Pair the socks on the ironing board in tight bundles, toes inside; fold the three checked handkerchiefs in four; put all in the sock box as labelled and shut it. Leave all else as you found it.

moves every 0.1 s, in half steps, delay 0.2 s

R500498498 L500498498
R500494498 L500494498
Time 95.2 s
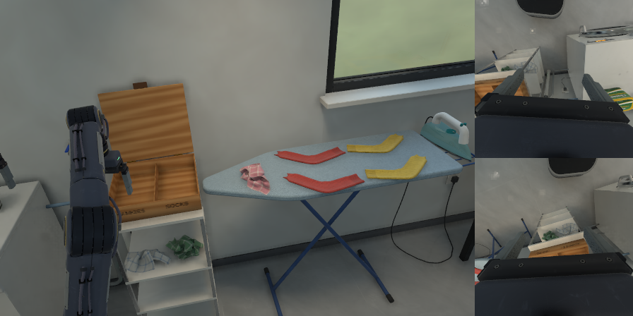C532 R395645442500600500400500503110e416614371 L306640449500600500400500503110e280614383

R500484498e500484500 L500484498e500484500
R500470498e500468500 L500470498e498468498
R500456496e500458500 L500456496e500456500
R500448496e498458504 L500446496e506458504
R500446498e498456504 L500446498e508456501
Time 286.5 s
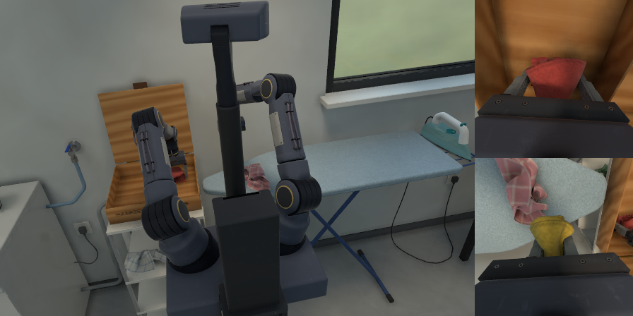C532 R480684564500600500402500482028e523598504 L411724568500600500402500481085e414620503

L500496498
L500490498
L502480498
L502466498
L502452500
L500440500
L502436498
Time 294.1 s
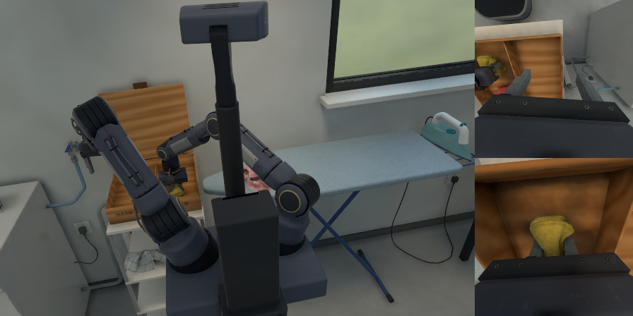C532 R418724533500600500402500481028e477624501 L358674514500600500400500498085e398590451

R504508500 L502498498
hold
R502498498
hold
hold
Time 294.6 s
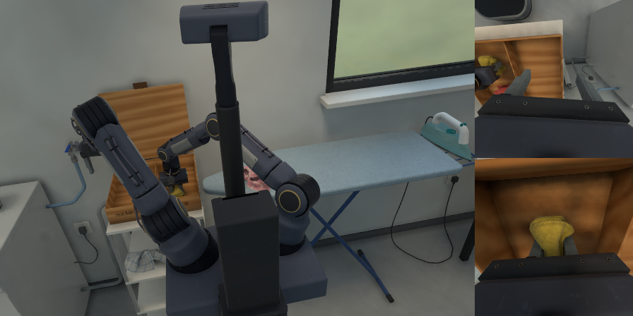C532 R418725534500600500402500480028e477625501 L358674514500600500400500498085e398590451

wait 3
R504498498500500500508
R504496498500500500516
hold
R502496500500500500525
R502494500
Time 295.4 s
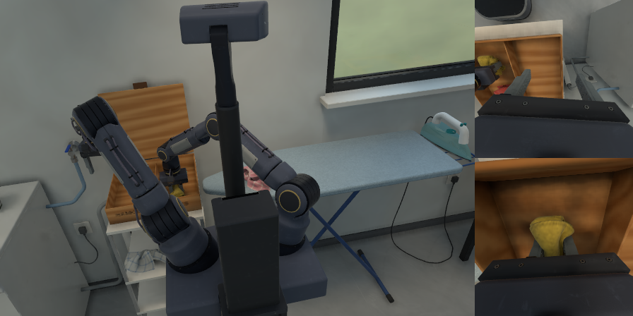C532 R418725533500600500402500480028e477625501 L358674514500600500400500498085e398590451

R502494500500502500521
R504496498
R504496498500500500508
hold
R502496498500500500509
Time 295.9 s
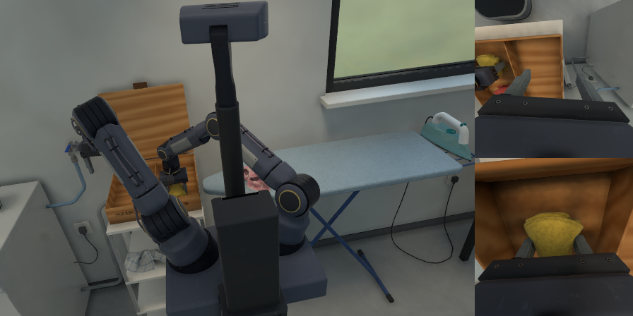C532 R418724534500600500402500481068e477624501 L358674514500600500400500498085e398590451

hold
R502498500500500500508
R502498500
hold
hold
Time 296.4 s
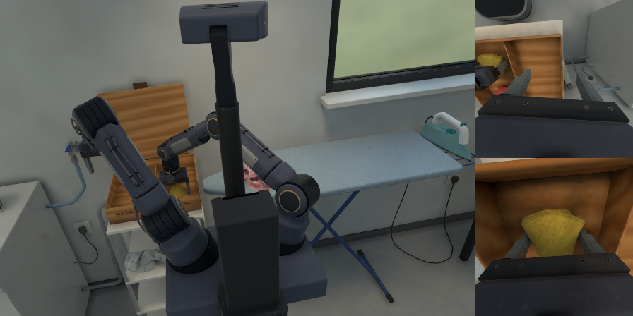C532 R418723534501600500402501481085e477624501 L358674514500600500400500498085e398590451

hold
R502490498
R502480498
R502466498
R502454498
R502442498
R502434498
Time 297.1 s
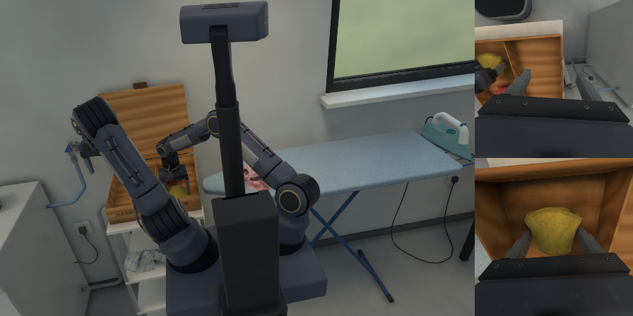C532 R418719534501600500402501481085e478622501 L358674514500600500400500498085e398590451

R502432500
R504430500
R514426505
R529424510
R548420518
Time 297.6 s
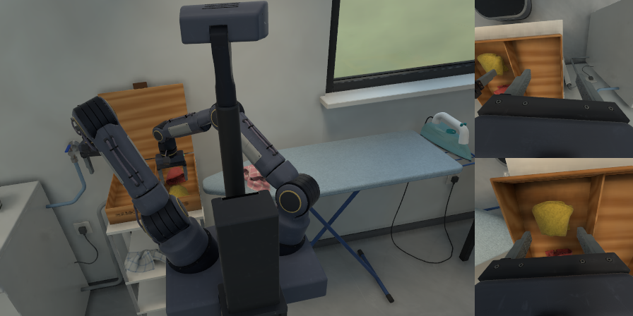C532 R419699534500600500402500481085e483613497 L358674514500600500400500498085e398590451

R554422522
R537448515
R516480505
R504498498
hold
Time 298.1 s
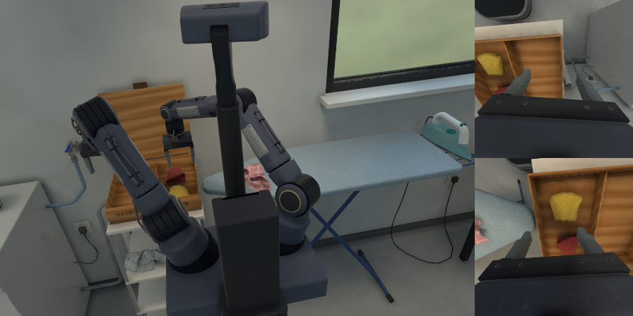C532 R428684538500600500402500481085e492606497 L359674514500600500400500498085e398590451

hold
B500495500
B500485500
B499474501
B499464501
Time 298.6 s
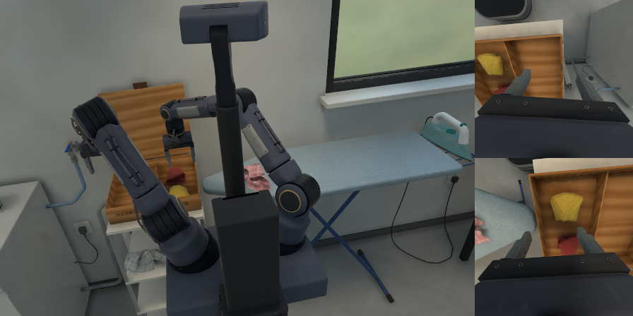C532 R430684538501600500402501481085e494606497 L360674515500600500400500498085e400590452

B498454501
B498446501
B498440501
B499437501
B498433501
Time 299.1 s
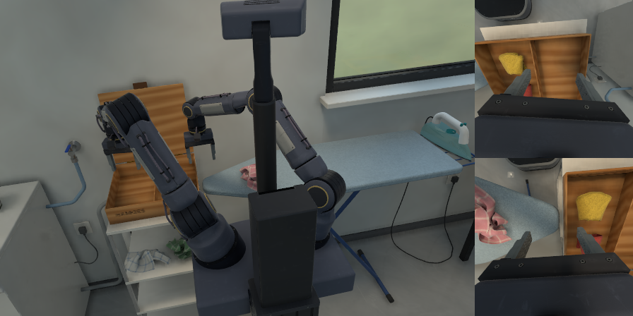C532 R455684542501600500402500481085e519605501 L386674518500600500400500498085e425590455

B498432501
B498431501
B498435501
B498436501
B499442501
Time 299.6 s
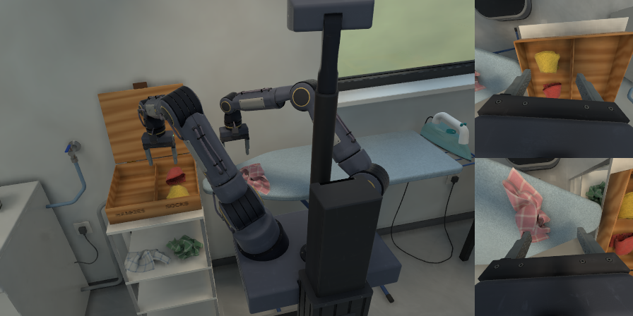C532 R490684548501600500402501480085e553606507 L420674523500600500400500498085e460590460

B499450501
B499459501
B499468501
B499478500
B499490500
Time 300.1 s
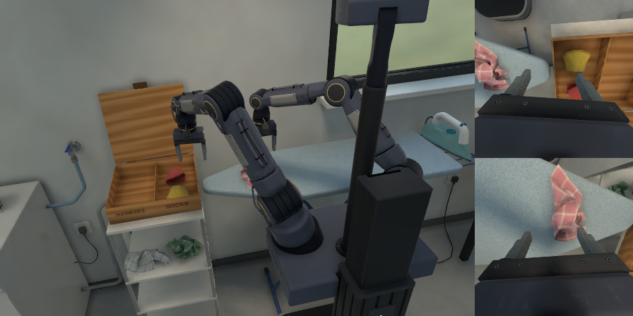C532 R514684551500600500402500480085e578606511 L445674527500600500400500497085e485590464

hold
hold
hold
hold
R505502490500514500460 L508498497500506500460
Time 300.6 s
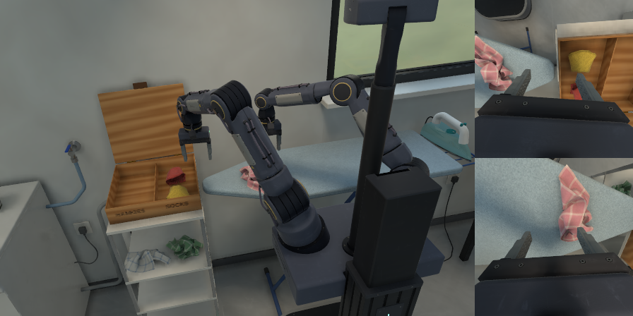C532 R516684552501600500402501480085e580606511 L447674527500600500400500497085e487590465

R502508480500526500460 L508500495500512500460
R500510474500532500460 L508502495500516500460
R502510474500534500500 L508502495500516500460
R502510476500534502460 L510500495500514502470
R502510476500532502466 L510500495500514502500
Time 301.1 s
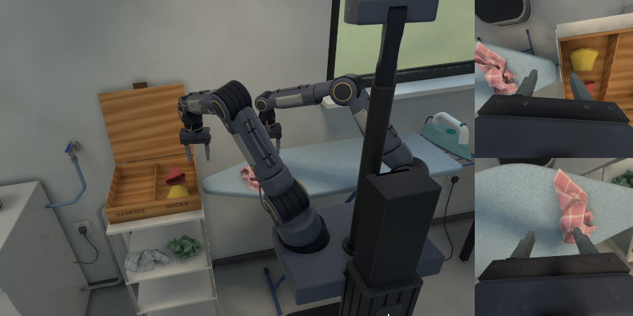C532 R516686547501600499400501501058e580604508 L448675527500600499400501507046e487590464

R502508476500532500500 L510500495500516500500
R502510476500532500500 L508502495500516500500
R502510476500532500500 L508502495502514500500
R502510474500532500500 L510500495502514500500
R502510476502532500500 L510500495500514500500
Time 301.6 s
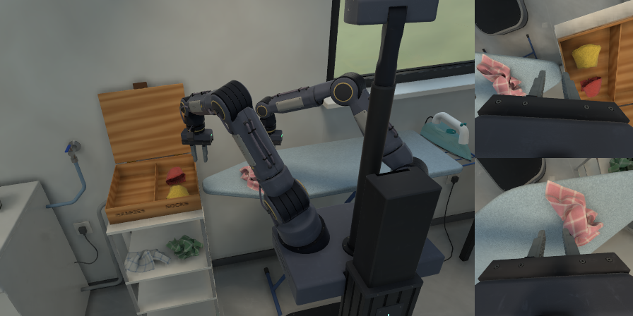C532 R516690541500600499405500531024e579602504 L450675526500600500402500521030e488589462

R502510476500534500500 L508502495500516500500
R500510476500532502500 L508502495500516500500
R502510476500532500500 L508500495500514500500
R502508476500532500500 L510500495500514500500
R502510478500530500500 L508500495500514500500
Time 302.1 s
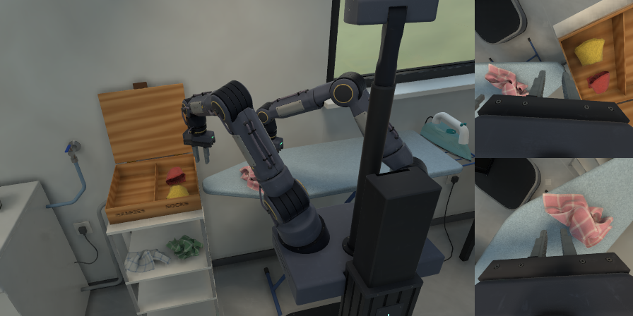C532 R516693535500600500419500558024e577600498 L452676525500600500406500534030e488589461

R501506484500518502500 L506500498
hold
R502498498500502500500
hold
hold
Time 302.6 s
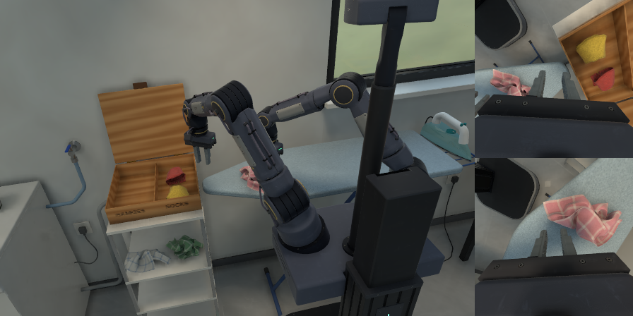C532 R516694532499600500428500570024e576600496 L452677525500600500408500540030e488589461

R497508492500484500500
R491516485500472500500
R489522483502466500500
R489520485502466500500
R489522485500466500500
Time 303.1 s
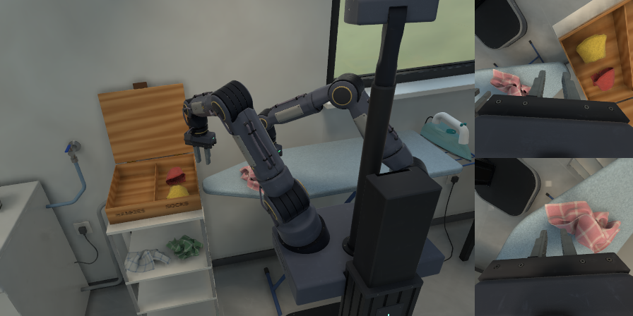C532 R514697530500600500418500557024e575601497 L452677525500600500408500540030e488589461

R491522487500468500500
R493522490500468500500
R495522490500466500500
R495522492500466502500
R498524494500470500500
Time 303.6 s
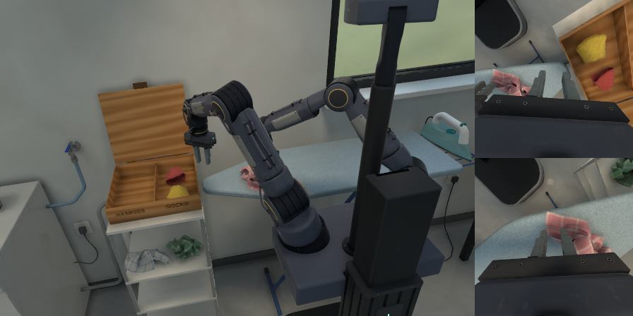C532 R511703527500600500404500529024e572604499 L452677525500600500408500540030e488589461

R500522496500478500500
R500522496500486500500
R502524496500492500500
R502526498500494502500
R500524498500492502500
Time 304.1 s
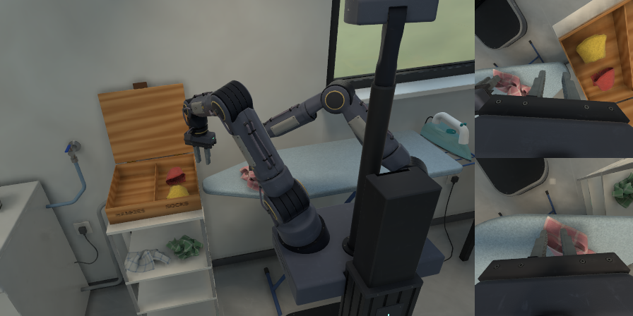C532 R510710526501600500401501511024e570607501 L452677525500600500408500540030e488589461

R502522498500492500500
R502512498
hold
hold
R502500498
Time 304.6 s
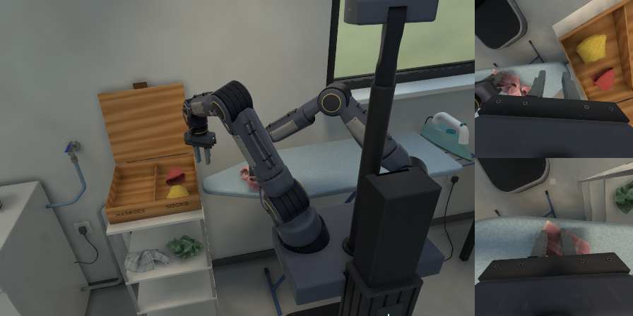C532 R510715526500600500400500506024e569609502 L452677525500600500408500540030e488589461

R502502498
R502504498
R502504500
R504504500
R504504500
R502504498
